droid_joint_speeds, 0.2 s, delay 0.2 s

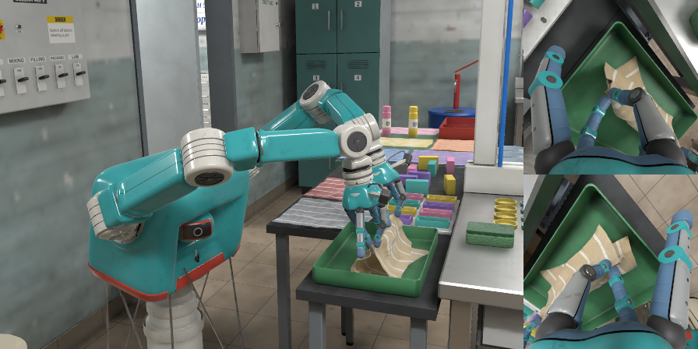R joints 131 34 -104 57 -58 80 37, 629 -89 90, 21 3 -98, -97 -12 -21, 0, tips 0 -8 126, 89 0 115, 0 4 127, -83 0 118. L joints 139 43 -113 80 -66 67 62, 610 123 86, 37 5 -93, 92 10 38, 0, tips 0 5 122, 75 0 122, 0 -8 122, -75 0 122. Torso joints 189. Base. Camera 1005 -1148 509, -50 83 -24, 86 51 -3

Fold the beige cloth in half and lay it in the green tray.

[0.04, -0.06, 0.02, -0.21, -0.05, 0.01, -0.09, 1.00, 0.000, 0.000, 0.000, 0.000, 0.000, 0.000, 0.000, 0.000, 0.000, 0.000, 0.000, 0.000, 0.01, -0.05, 0.06, -0.26, 0.05, 0.14, -0.17, 1.00, 0.000, 0.000, 0.000, 0.000, 0.000, 0.000, 0.000, 0.000, 0.000, 0.000, 0.000, 0.000, 0.000, 0.000, 0.000, 0.00]
